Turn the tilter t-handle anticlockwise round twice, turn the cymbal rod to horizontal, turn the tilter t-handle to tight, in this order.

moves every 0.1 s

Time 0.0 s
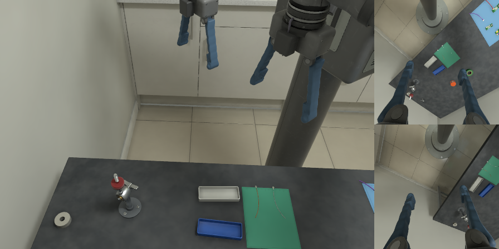C546 R507614427500600500557500418124e480557505 L548601366500600500558500418124e606554308

R500500500500500500460
R500502500500504496460
R499506501501510489460
R497510502502518480500
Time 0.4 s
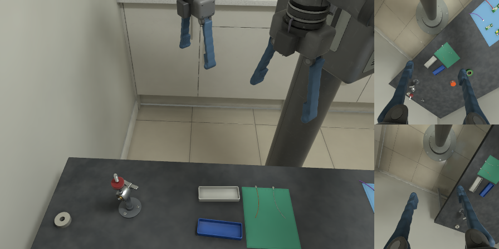C546 R507615427507600500552497414095e479558506 L548601366500600500558500418124e606554308

R495514502502525471460
R494515501502530466460
R493516498502532463471
R493514494501533462500
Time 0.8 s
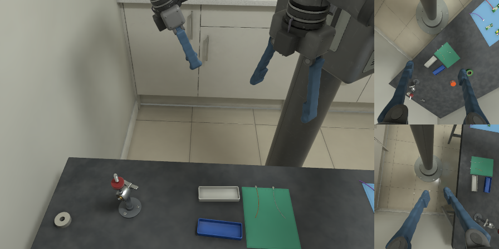C546 R505620427545589494515485402040e478572513 L548601366500600500558500418124e606554308

R494513490500533462500
R494511484499533463500
R494510479498534464500
R493509472499535465500
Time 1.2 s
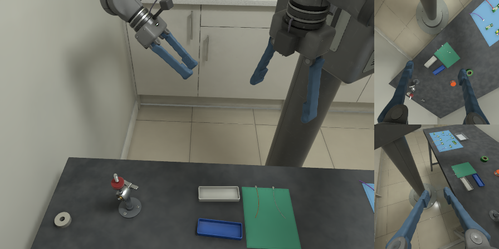C546 R503623422570566473475487404040e480589520 L548601366500600500558500418124e606554308

R492507468500536465500
R491506465503536466500
R490505463506536467500
R489506463510536467500
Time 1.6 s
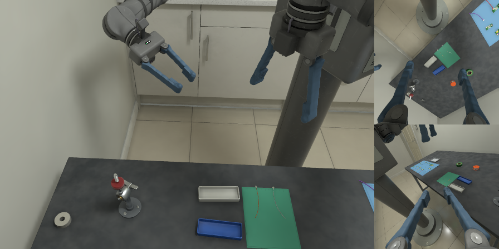C546 R499626409572535440433513427040e485604524 L548601366500600500558500418124e606554308

R488508464514535467500
R487511467516533466500
R487514469518532466500
R486518470519531466500e506508505
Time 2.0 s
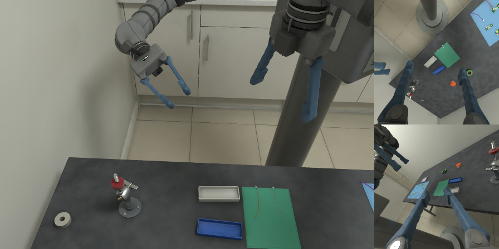C546 R495630398556523420425555463040e489611527 L548601366500600500558500418124e606554308

R485522472520530466500
R483525472519530465500
R481529473518531465500
R479532469514532465500
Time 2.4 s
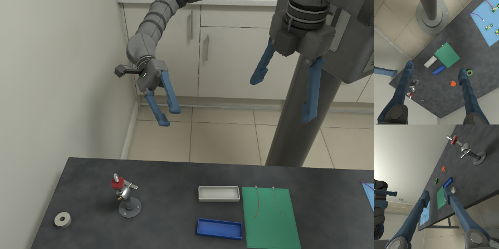C546 R488639388534523409449586503040e490613527 L548601366500600500558500418124e606554308

R475533465509534466500
R473532456500536469500
R470529448491539474500
R471526446484541482500
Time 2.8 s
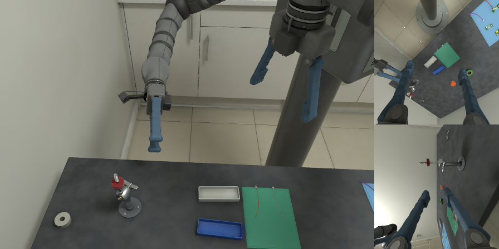C546 R478650373501515401488598515040e492622520 L548601366500600500558500418124e606554308

R472524450481544489500
R477523465485542495500
R483522480490536497500
R489515492495525499500
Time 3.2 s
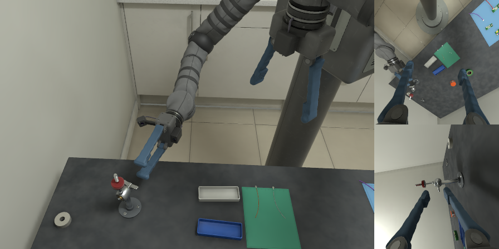C546 R470659361458502409500600502040e513649504 L548601366500600500558500418124e606554308

R496508497
R499500498499506501500
R500499499
hold
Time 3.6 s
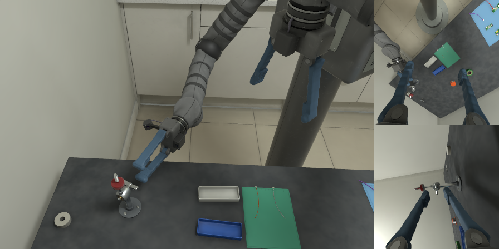C546 R470660361451500413500600500040e520655499 L548601366500600500558500418124e606554308

R501499499500500500488
R497499494
R493498484
R488499476
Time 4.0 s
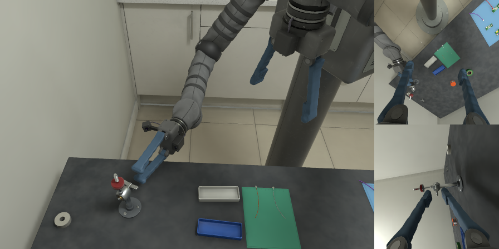C546 R468660358451500413500600500028e520654497 L548601366500600500558500418124e606554308

R486499472
R488500478
R493500487
hold
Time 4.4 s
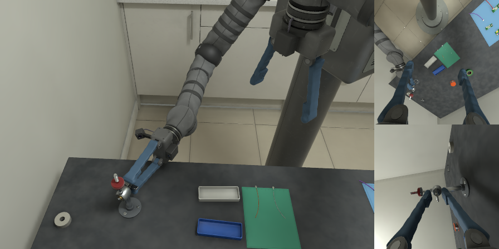C546 R465660351451500413500600500028e519653488 L548601366500600500558500418124e606554308

R500500499500500500472
hold
hold
hold
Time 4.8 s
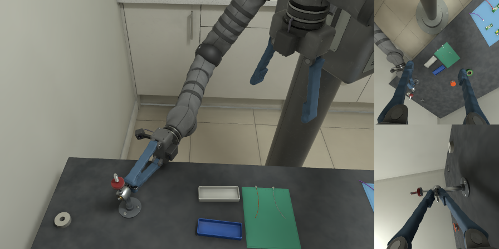C546 R465660351451500413500600500013e519653488 L548601366500600500558500418124e606554308

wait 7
R500498501
hold
hold
R500498500502500503500
R500498500511500519500
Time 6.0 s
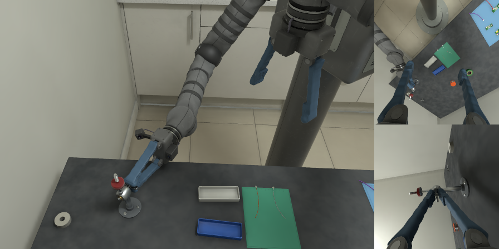C546 R465660351451500413498600501010e519653488 L548601366500600500558500418124e606554308

R500498500521500538500
R500498500528500551500
R500498500531499556500e465472503
R500497500532499557500e466470501
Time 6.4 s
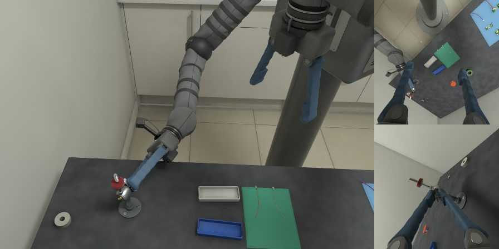C546 R465660351451501413445577532010e511647489 L548601366500600500558500418124e606554308

R500497500532499557500e468470499
R500497500531499557500e473472496
R501497500531499557500e476472495
R501497500531499557500e478473493
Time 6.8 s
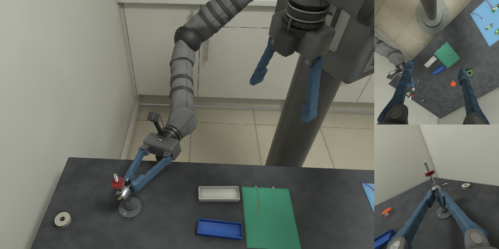C546 R464660351451501413413509549010e501637488 L548601366500600500558500418124e606554308

R501497500532500558500e479473492
R501497499532499558500
R502497499532499557500
R502497499532499557500
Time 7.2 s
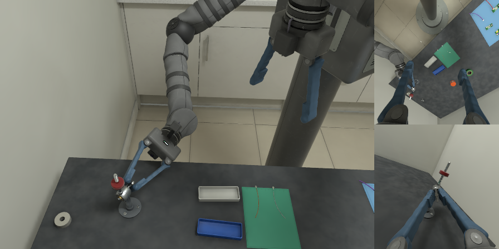C546 R464660351451501413433436537010e494628486 L548601366500600500558500418124e606554308

R502497499531499557500
R502497499531499557500
R502497499530499554540e488473485
R502498499521500538540e492479488
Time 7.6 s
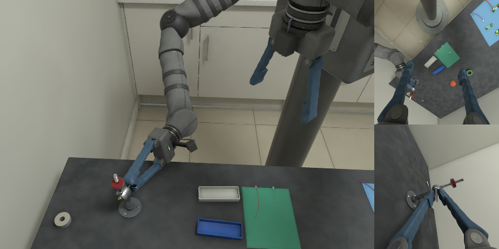C546 R464660351451500413490401505010e490620481 L548601366500600500558500418124e606554308

R502498499511500520540e495488492
R502498499503499506540e499496497
R502499499501499500540
R500502500500500499523
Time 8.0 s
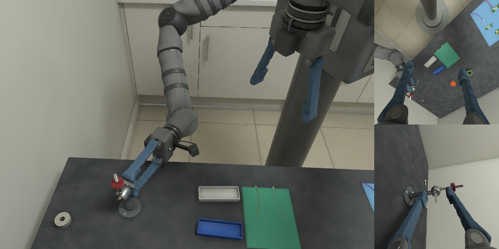C546 R465659351452500413500400500056e488616479 L548601366500600500558500418124e606554308

hold
hold
R500501500498500497500
R500501500490500481500
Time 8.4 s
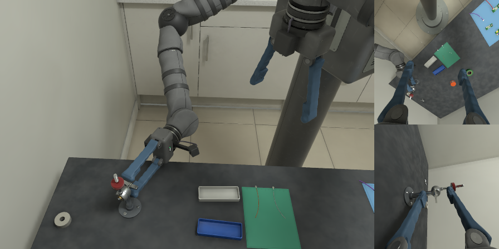C546 R465659351451500413498400501057e489617479 L548601366500600500558500418124e606554308

R500501500479500462500
R500500500472500449500
R500500500468500444500
R500500501468500444500e513525513
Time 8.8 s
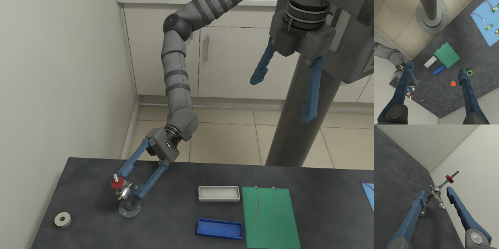C546 R465659351451500413444423531057e492624483 L548601366500600500558500418124e606554308

R500501501468500443500
R500500501468500443500
R500500500468500443500
R500500500468500443500
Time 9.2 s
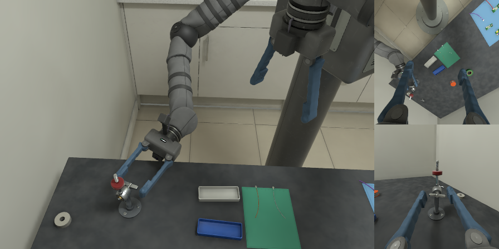C546 R465659351451501413413491548057e497633487 L548601366500600500558500418124e606554308

R500500500468500444500e521526506
R500500500468500443500e523526505
R500500501468501443500e524526503
R500500501468501443500e527527502
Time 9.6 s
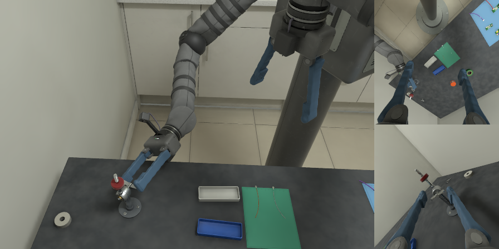C546 R465659351452501413433564538057e505642489 L548601366500600500558500418124e606554308

R501500500468501443468e530527500
R500500500468500444500e532527498
R500500500469500447500e532524496
R499500501478501463500e524517497
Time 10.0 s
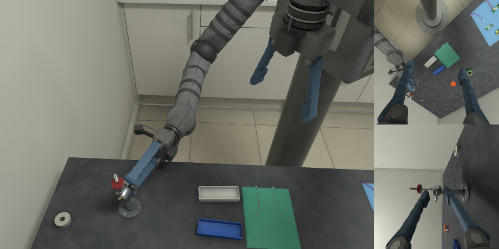C546 R465659351452500412490599506028e515650489 L548601366500600500558500418124e606554308

R500500501489501481500e513509498
Re505503499
R501500500500500499476
R500499499500500500500
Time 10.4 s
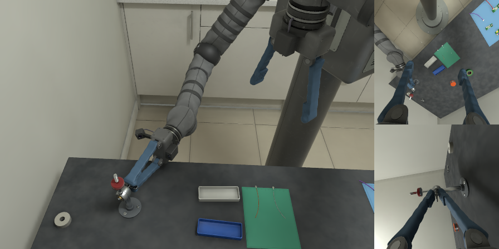C546 R465660351451501413500600500010e518653489 L548601366500600500558500418124e606554308

R500498499
hold
R500498499501500503500
R500498499510500519500
R500498499521500538500
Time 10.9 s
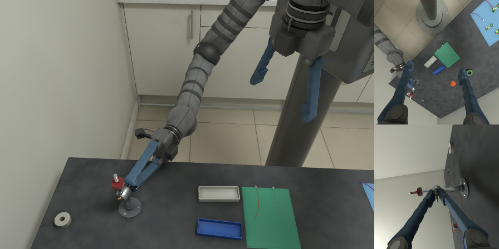C546 R465660351451500413495600503010e518652489 L548601366500600500558500418124e606554308

R500498499529500552500
R500498499532499557500
R500498499532499558500
R500498499532499558500
